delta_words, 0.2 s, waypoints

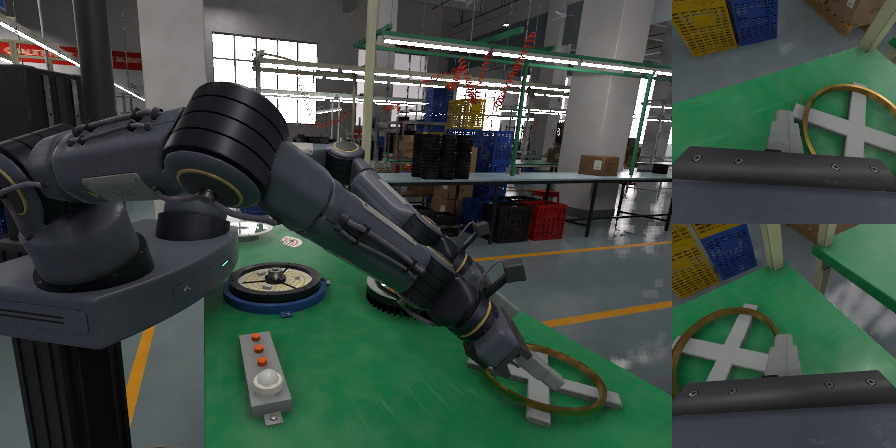R 303 314 463, 80 58 -15, -19 0 -98, 0. L 343 315 680, 80 58 -15, -19 0 -98, 0. Base. Camera 385, 1 22 97, 100 -3 0

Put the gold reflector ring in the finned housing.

R right 10 down 18 near 9 L right 11 down 17 near 11 B500500500
